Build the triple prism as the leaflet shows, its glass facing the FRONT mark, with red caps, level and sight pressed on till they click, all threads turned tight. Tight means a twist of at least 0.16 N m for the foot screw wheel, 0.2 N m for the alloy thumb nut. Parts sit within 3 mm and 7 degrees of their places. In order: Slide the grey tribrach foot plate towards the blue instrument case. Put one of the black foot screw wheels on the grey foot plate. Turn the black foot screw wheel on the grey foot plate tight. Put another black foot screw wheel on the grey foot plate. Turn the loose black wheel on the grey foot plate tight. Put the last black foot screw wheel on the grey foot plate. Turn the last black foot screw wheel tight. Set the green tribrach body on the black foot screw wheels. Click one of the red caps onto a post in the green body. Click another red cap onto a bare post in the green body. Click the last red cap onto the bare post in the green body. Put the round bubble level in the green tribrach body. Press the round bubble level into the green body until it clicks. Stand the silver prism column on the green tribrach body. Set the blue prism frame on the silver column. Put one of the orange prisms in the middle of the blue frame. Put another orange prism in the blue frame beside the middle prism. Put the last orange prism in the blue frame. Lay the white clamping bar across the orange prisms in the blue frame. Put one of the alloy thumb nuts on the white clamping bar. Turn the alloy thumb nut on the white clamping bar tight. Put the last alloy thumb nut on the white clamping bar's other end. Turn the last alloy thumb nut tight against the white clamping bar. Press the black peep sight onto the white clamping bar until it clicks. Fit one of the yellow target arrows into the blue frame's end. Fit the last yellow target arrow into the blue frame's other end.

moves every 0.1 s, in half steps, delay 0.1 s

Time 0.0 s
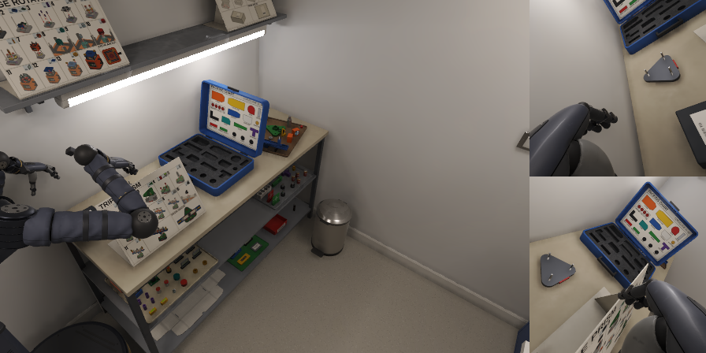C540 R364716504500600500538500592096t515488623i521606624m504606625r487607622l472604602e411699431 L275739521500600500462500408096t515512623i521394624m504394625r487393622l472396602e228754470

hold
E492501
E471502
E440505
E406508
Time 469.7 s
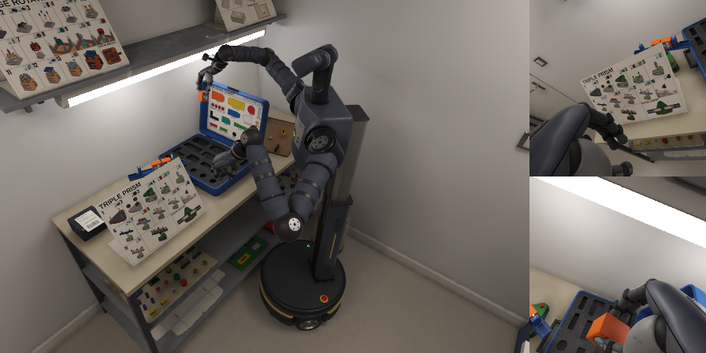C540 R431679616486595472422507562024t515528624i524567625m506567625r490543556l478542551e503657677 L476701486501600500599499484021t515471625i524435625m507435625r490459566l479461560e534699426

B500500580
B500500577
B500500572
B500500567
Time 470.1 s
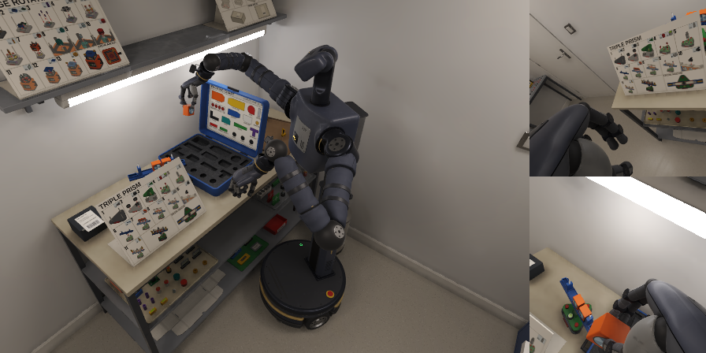C540 R421679582493595470410507542024t515528624i524567625m506567625r490543556l478542551e477657657 L494701466501600500600499507021t515471625i524435625m507435625r490459566l479461560e565699421

R501498504 B500500561
B500500554
L499500502 B500500547
B500500539
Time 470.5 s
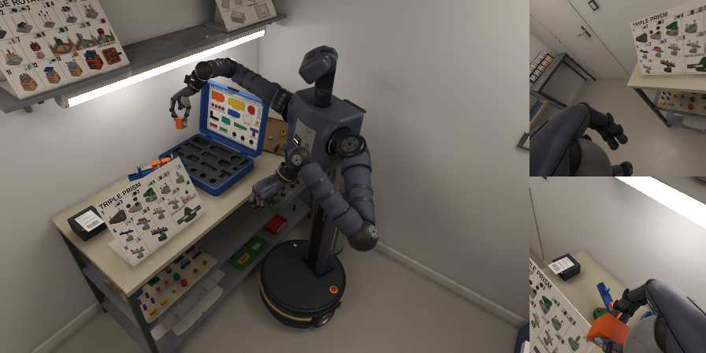C540 R420679556498595469404507527024t515528624i524567625m506567625r490543556l478542551e462657640 L511701454500600500597499523021t515471625i524435625m507435625r490459566l479461560e588699421

R500500502 B500500531
R501500504 B500500523
B500500514
R501498504 L498498502
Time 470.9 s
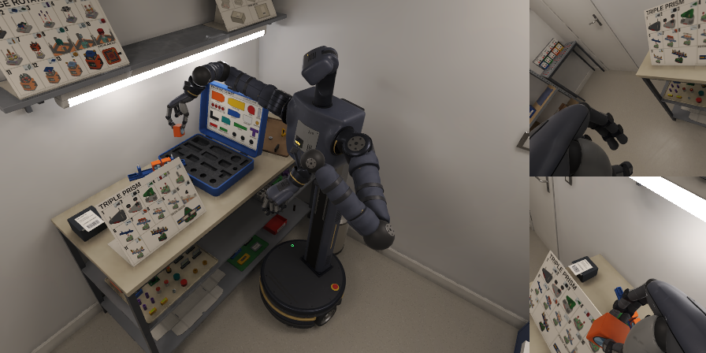C540 R420679545501595469402507519024t515528624i524567625m506567625r490543556l478542551e456657632 L518701450500600500595499530021t515471625i524435625m507435625r490459566l479461560e597699422

hold
hold
hold
hold
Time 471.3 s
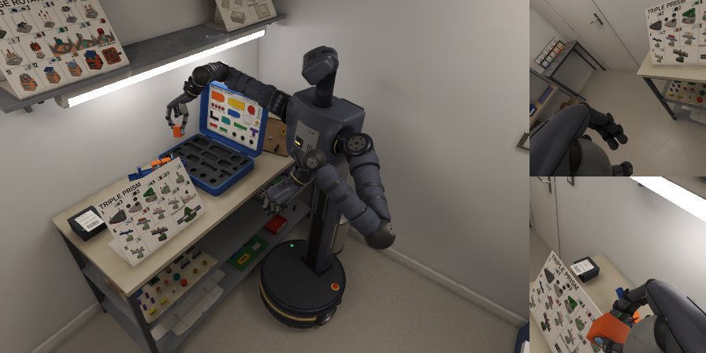C540 R420679546501595469402507519024t515528624i524567625m506567625r490543556l478542551e456657632 L518701450501600500595499531021t515471625i524435625m507435625r490459566l479461560e597699422

R500502500
R488516500501502492500
R472532500504504483500
R454550500507506479500
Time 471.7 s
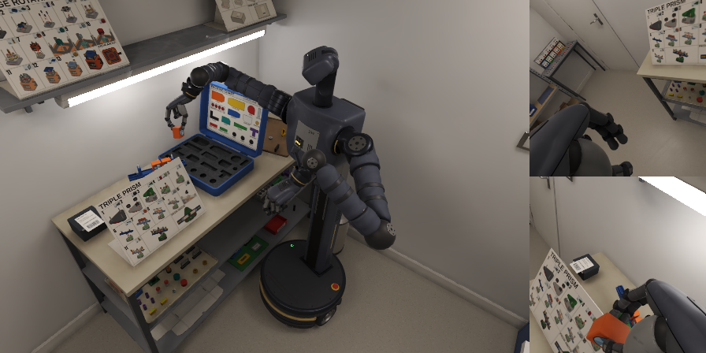C540 R417682546506595470403512521024t515528624i524567625m506567625r490543556l478542551e455657631 L518701450500600500595500530021t515471625i524435625m507435625r490459566l479461560e597699422

R443560499509508477500
R442562501511512476500
R446556503512514480500
R450550504512514486500
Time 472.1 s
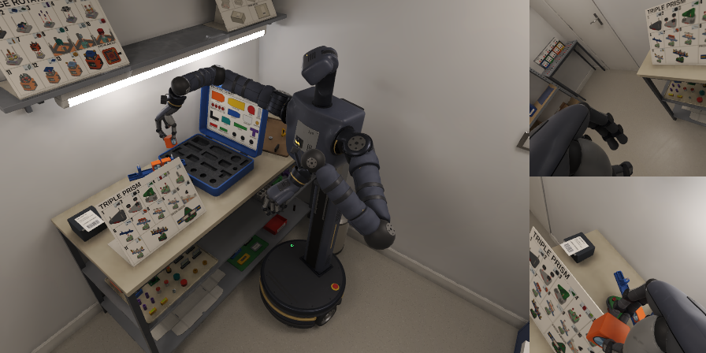C540 R407694546519595476408526529024t515528624i524567625m506567625r490543556l478542551e452658626 L518701450501600500595499530021t515471625i524435625m507435625r490459566l479461560e597699422

R454546506511512489500
R459540507511512491500
R461536507511514493500
R461536509511516493500
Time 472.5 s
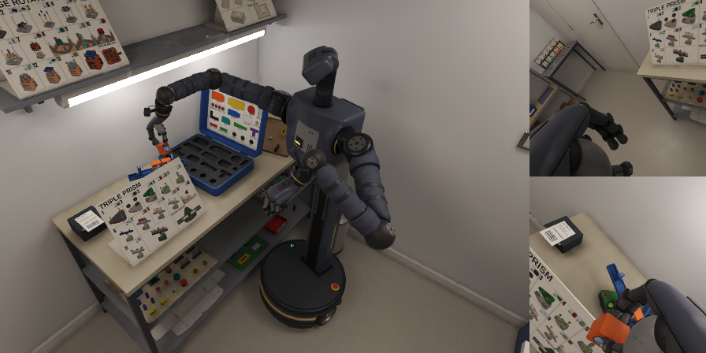C540 R397704548526595482414531541024t515528624i524567625m506567625r490543556l478542551e448660615 L518701450500600500595499530021t515471625i524435625m507435625r490459566l479461560e597699422

R461536511511516493500
R465530512509516495500
R468528516510516497500
R461528525512520498500
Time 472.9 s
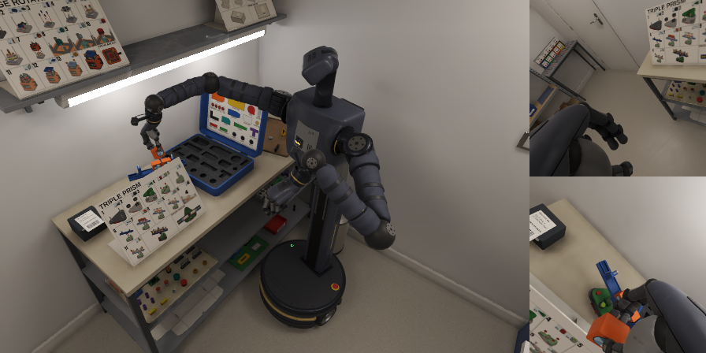C540 R389711551528595486421531553024t515528624i524567625m506567625r490543556l478542551e446661608 L518701450501600500595499530021t515471625i524435625m507435625r490459566l479461560e597699422

R454532532514524498500e490504457
R458526532512524498500
R467520528510520501500
R474518530510516503500
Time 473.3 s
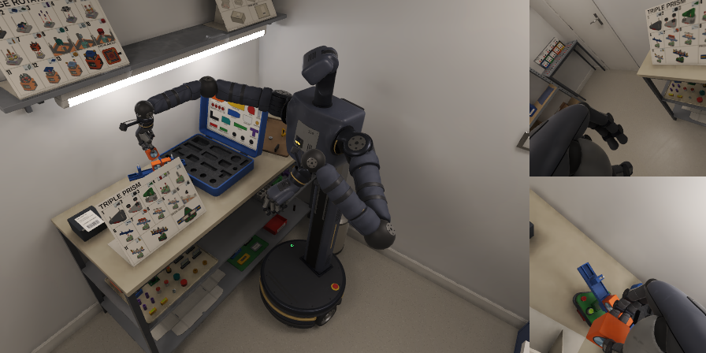C540 R380717557528595490432527568024t515528624i524567625m506567625r490543556l478542551e444663600 L518701450501600500595499530021t515471625i524435625m507435625r490459566l479461560e597699422

R474516532513516504500
R474516534513516504500
R472518534515516506500
R474520532517514510500
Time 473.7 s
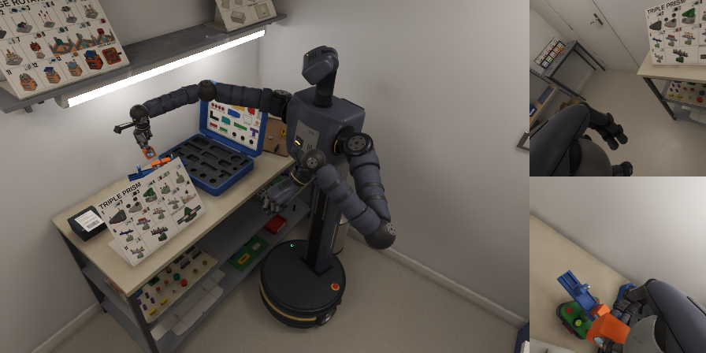C540 R374721565524597496440518578024t515528624i524567625m506567625r490543556l478542551e443665595 L518701450500600500595499530021t515471625i524435625m507435625r490459566l479461560e597699422

R476524529518510512500
R479524525516506512500
R480526521516504512500
R482530518516502512500
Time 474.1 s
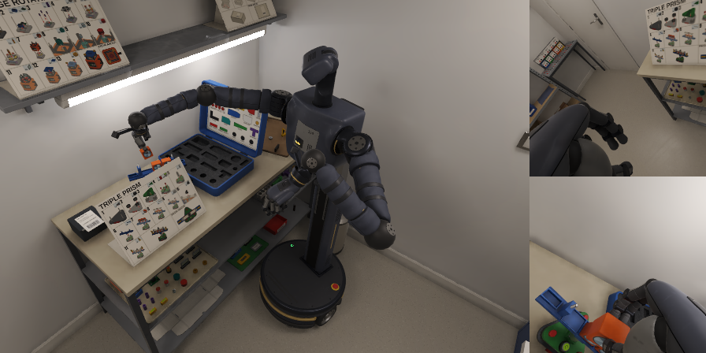C540 R369727571516599507444504582024t515528624i524567625m506567625r490543556l478542551e443668591 L518701450501600500595499530021t515471625i524435625m507435625r490459566l479461560e597699422

R484532514512502513500
R485534512508502513500
R489532507504502512500
R495530505499500510500
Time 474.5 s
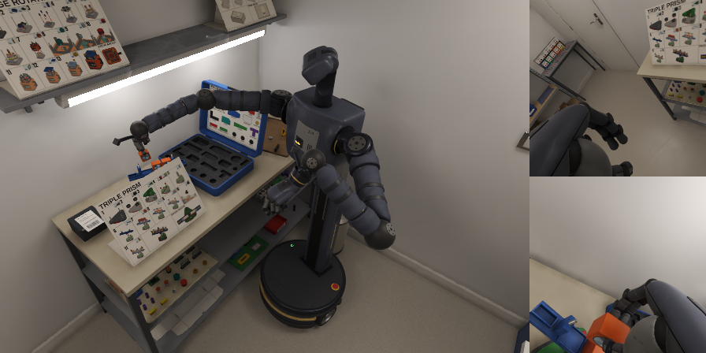C540 R365734573507599513445493583024t515528624i524567625m506567625r490543556l478542551e443672590 L518701450501600500595499530021t515471625i524435625m507435625r490459566l479461560e597699422

R497530504497502508500
R501536504493504507500
R500542502489506507500
R502542502485508508500
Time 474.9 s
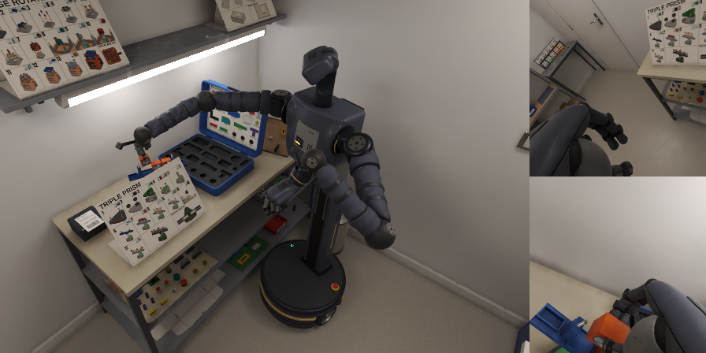C540 R364741574502600509447494584024t515528624i524567625m506567625r490543556l478542551e443675591 L518701450500600500595499530021t515471625i524435625m507435625r490459566l479461560e597699422

R504540501483510506500
R502524500486506504500
R502508500
hold
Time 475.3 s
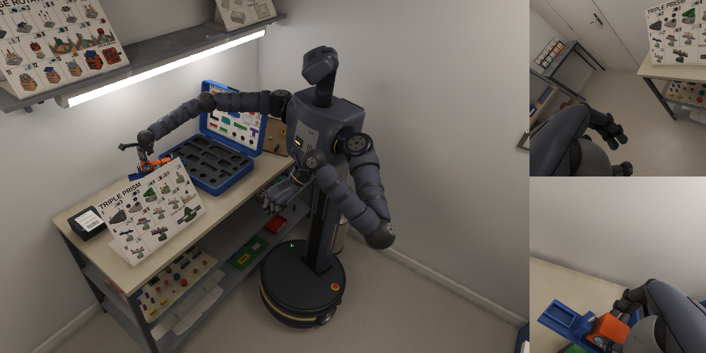C540 R365748574499600499451500587024t515528624i524567625m506567625r490543556l478542551e443678595 L518701450501600500595499530021t515471625i524435625m507435625r490459566l479461560e597699422

hold
hold
hold
R500506500502500500500
R498514498
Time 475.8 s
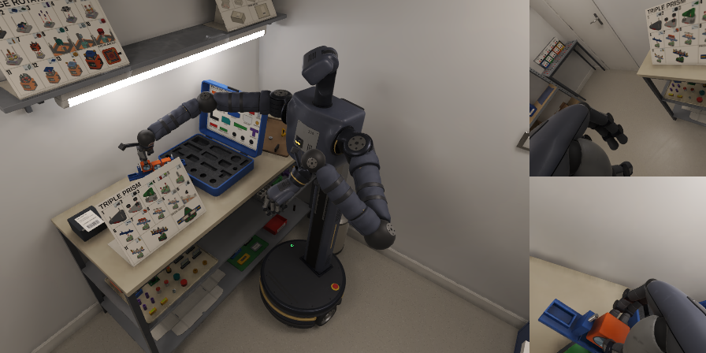C540 R365748574499600499451500587024t515528624i524567625m506567625r490543556l478542551e443678595 L518701450501600500595499530021t515471625i524435625m507435625r490459566l479461560e597699422

R499514496
R500510498
R500510500
R500510500
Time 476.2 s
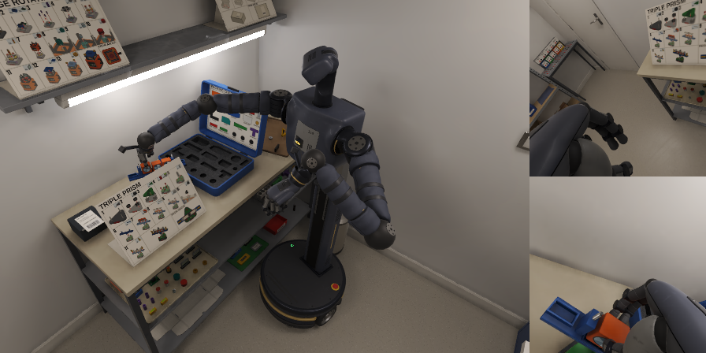C540 R364751573499600500451499587024t515528624i524567625m506567625r490543556l478542551e443680593 L518701450501600500595499530021t515471625i524435625m507435625r490459566l479461560e597699422

R500506500
hold
hold
Rt502521493i498490498m500490496
Rt500507498i499497499m500496499
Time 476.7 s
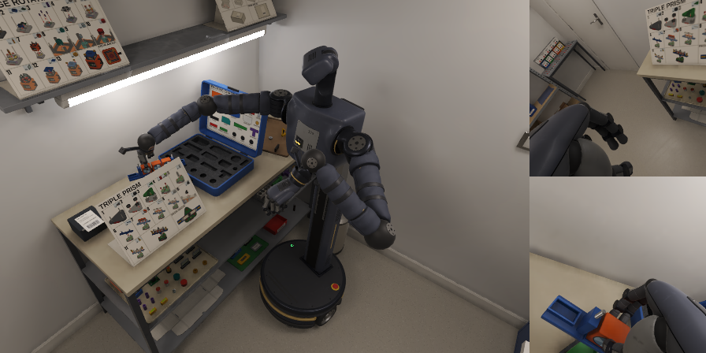C540 R364752573499600500451500587025t515528624i523567626m506567625r490543556l478542551e443680593 L518701450500600500595499530021t515471625i524435625m507435625r490459566l479461560e597699422

Rt500499500i500501500m500501500
Rt500498500i501502500m500502500
R502500500t500497500i501503500m500503500
Rt500496500i500504500m500504500
Rt500494500i500505500m500505500r500498504l501498502
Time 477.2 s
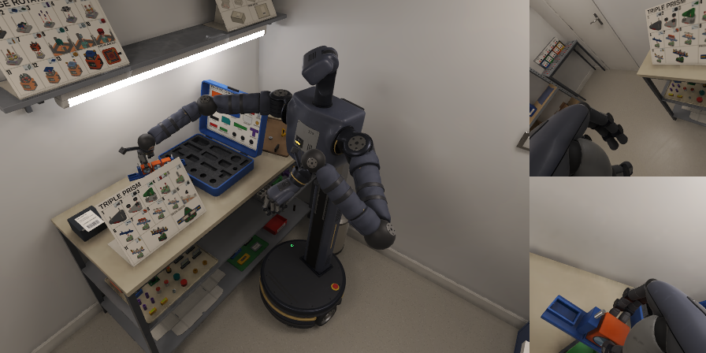C540 R364752573499600500451500587031t515525624i524570625m506570625r490543556l478542551e443680593 L518701450501600500595499530021t515471625i524435625m507435625r490459566l479461560e597699422

Ri500503500m500503500r500499503l501497503
Rr500498507l500498505
Rr500500504
Rt500500501r500499503l500500502
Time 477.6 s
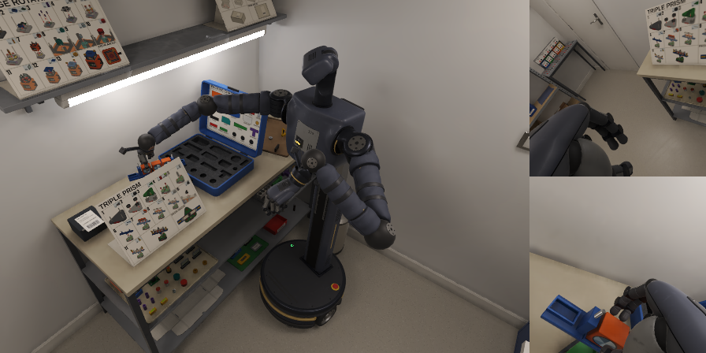C540 R364752573499600500451500587039t515520624i524574625m506574625r490541561l479539555e443680593 L518701450501600500595499530021t515471625i524435625m507435625r490459566l479461560e597699422

Rr500500502l500500502
Rr500500502
Rr500500502
R500496500r500500502l501500502
R500482500
R500466500r500499501
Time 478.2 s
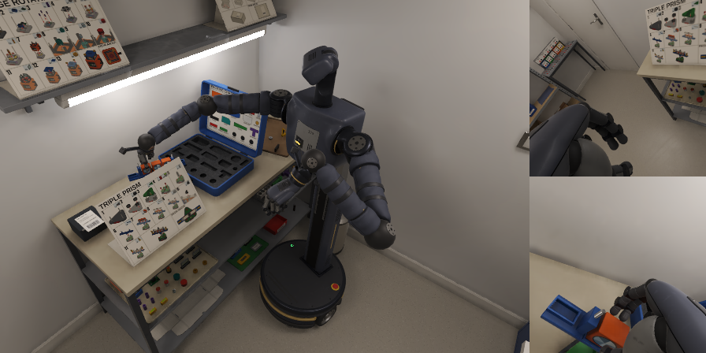C540 R364752573499600500451500587039t515520625i524574625m506574625r490541565l478539558e443680593 L518701450501600500595499530021t515471625i524435625m507435625r490459566l479461560e597699422

R502458502496508502500r500499501
R504456501491520507500
R510450499483534512500
R516446498477544513500
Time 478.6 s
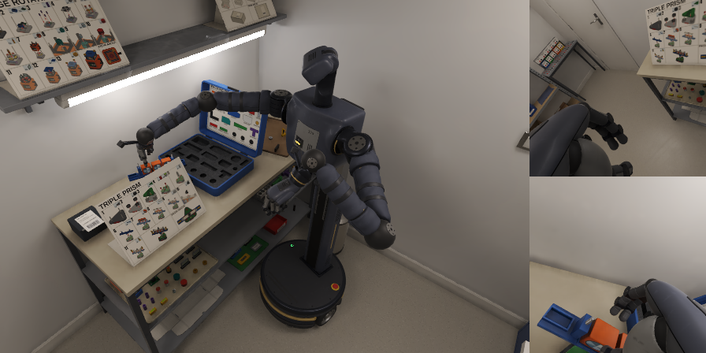C540 R365743573495600496460502592039t515520625i524574625m506574625r490540566l479539559e443675597 L518701450501600500595499530021t515471625i524435625m507435625r490459566l479461560e597699422

R524448495475548511500
R529454492475546509500
R533464488475544507500
R534472486474542505500
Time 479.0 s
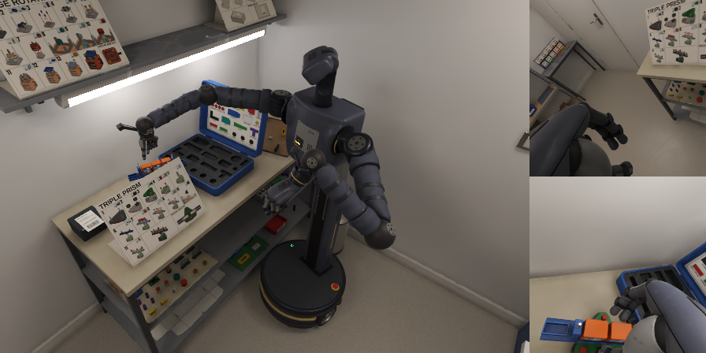C540 R370732571482597481492517598039t515520625i524574625m506574625r490540566l479539559e444670604 L518701450501600500595499530021t515471625i524435625m507435625r490459566l479461560e597699422

R540476481472542504500
R546478478470544502500e511488539
R551480475468544500500
R554478477468544500500
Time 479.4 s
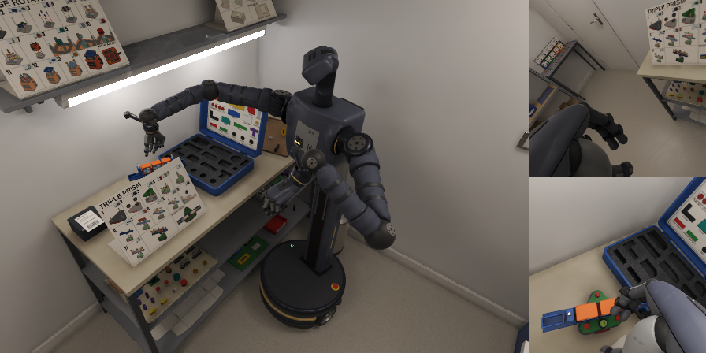C540 R378727566471591469522538590039t515520625i524574625m506574625r490540566l479539559e446668612 L518701450501600500595499530021t515471625i524435625m507435625r490459566l479461560e597699422

R552478481471540498500
R548478484475536497500
R548474484477536495500
R553468485477540493500
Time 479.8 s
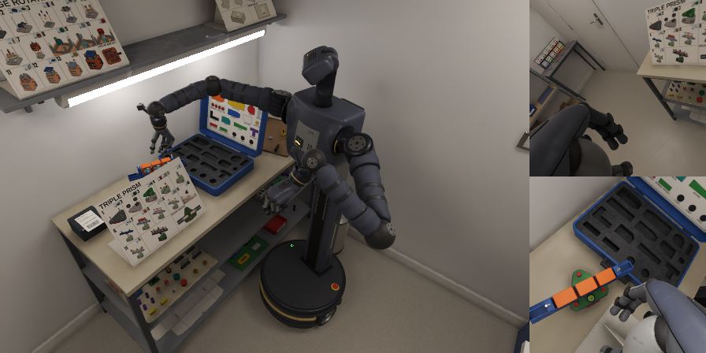C540 R387722563462584462544552573039t515520625i524574625m506574625r490540566l479539559e448668619 L518701450501600500595499530021t515471625i524435625m507435625r490459566l479461560e597699422

R561458486475544491500
R571448487470550490500
R579438486466554488500
R583430487466556488500
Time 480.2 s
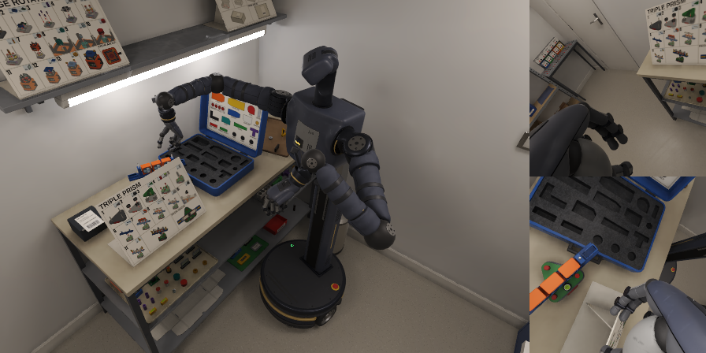C540 R402712559452579461569561538039t515520625i524574625m506574625r490540566l479539559e453668630 L518701450501600500595499530021t515471625i524435625m507435625r490459566l479461560e597699422

R581426488464554488500
R575428488466548490500
R558444493473538491500
R538460495479526495500
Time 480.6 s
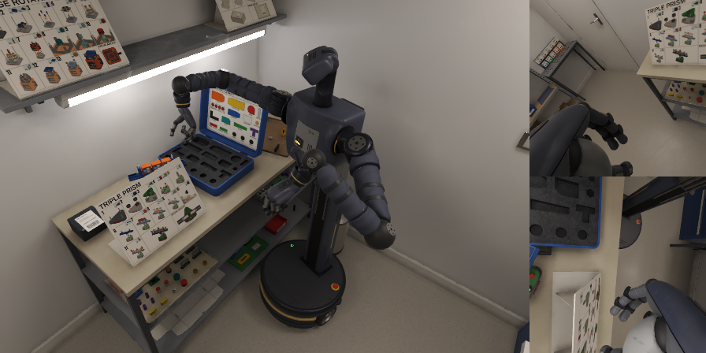C540 R418696557443573462580560495039t515520625i524574625m506574625r490540566l479539559e459668640 L518701450501600500595499530021t515471625i524435625m507435625r490459566l479461560e597699422

R518480498489512495500
R504494499
hold
R500502500500500500500
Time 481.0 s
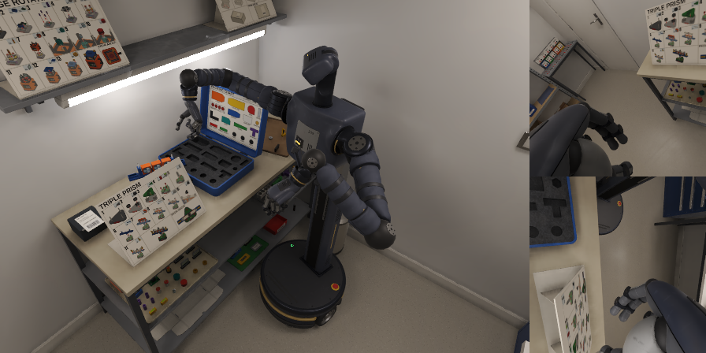C540 R422692556441572462580557484039t515520625i524574625m506574625r490540566l479539559e460668641 L518701450501600500595499530021t515471625i524435625m507435625r490459566l479461560e597699422

R500500500
hold
B500500494
B500500484
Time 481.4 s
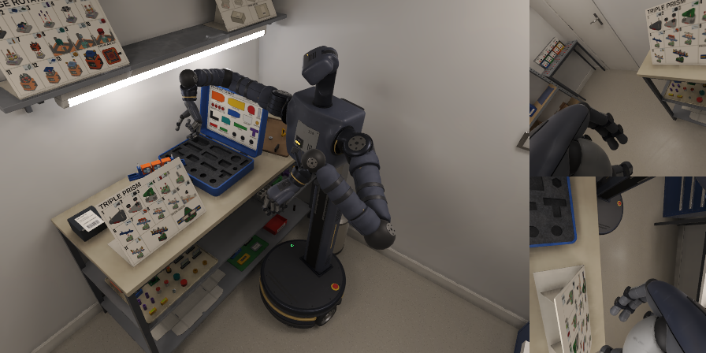C540 R422693556441572462580557484039t515520625i524574625m506574625r490540566l479539559e461668642 L518701450500600500595499530021t515471625i524435625m507435625r490459566l479461560e596699422

B500500471
R499500504 B500500459
R499500506 L497498505 B500500449
B500500440
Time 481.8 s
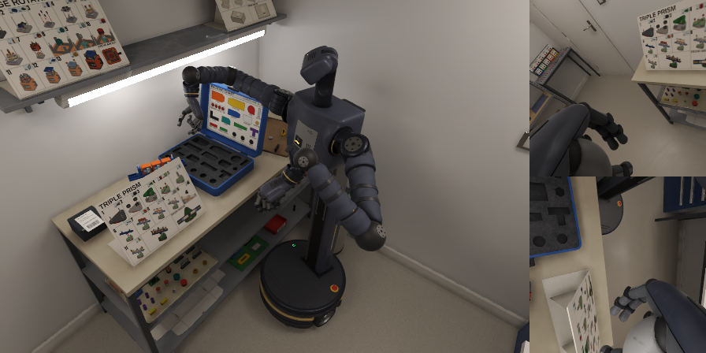C540 R422693568439572467579557478039t515520625i524574625m506574625r490540566l479539559e467668650 L510701454500600500597500523021t515471625i524435625m507435625r490459566l479461560e587699421

R501500504 L499500502 B500500433
B500500427
B500500423
B500500421
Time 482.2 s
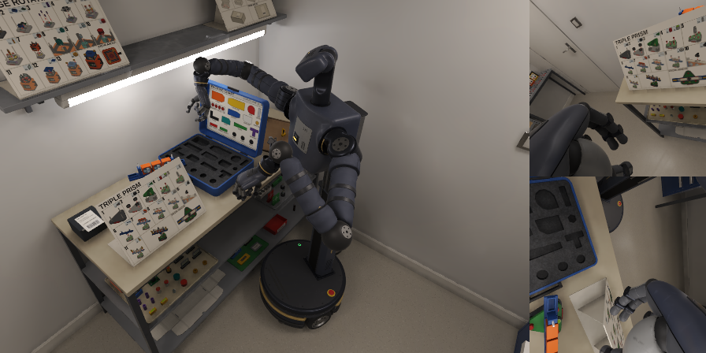C540 R427693598433572479573557463039t515520625i524574625m506574625r490540566l479539559e488669669 L491701469501600500600499504021t515471625i524435625m507435625r490459566l479461560e560699421

B500500421
B500500423
B500500426
B500500431
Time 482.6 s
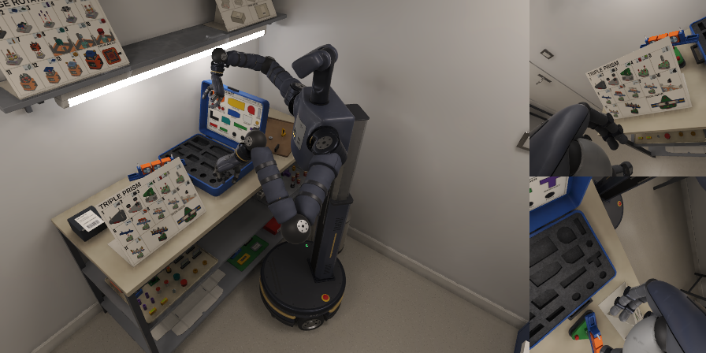C540 R441693631430572495562557447039t515520625i524574625m506574625r490540566l479539559e516669686 L473701491501600500598499480021t515471625i524435625m507435625r490459566l479461560e528699428

B500500439
B500500448
R500500497 B500500458
B500500468
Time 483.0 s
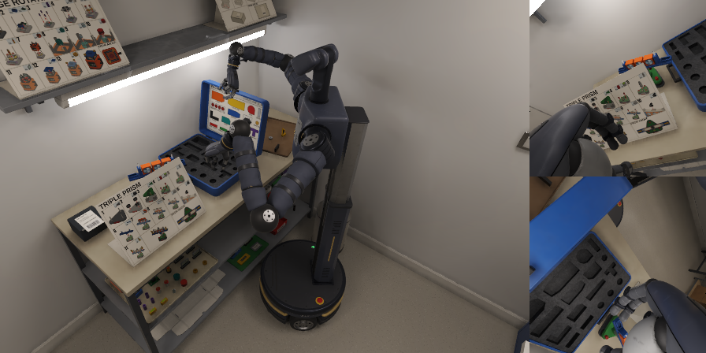C540 R457693654431572508551557436039t515520625i524574625m506574625r490540566l479539559e541669694 L462701511501600500593499463021t515471625i524435625m507435625r490459566l479461560e505699439

R498500496 L501500496 B500500480
B500500491
R498498496 L501500496
hold
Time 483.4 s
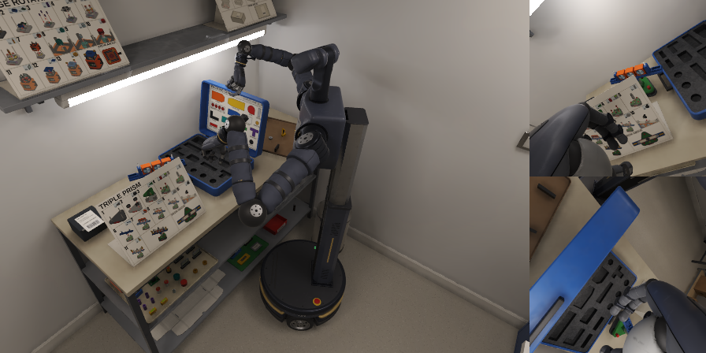C540 R463693662431572513547557433039t515520625i524574625m506574625r490540566l479539559e550669696 L460701518501600500590499456021t515471625i524435625m507435625r490459566l479461560e498699443

hold
hold
hold
R506490508490504502500
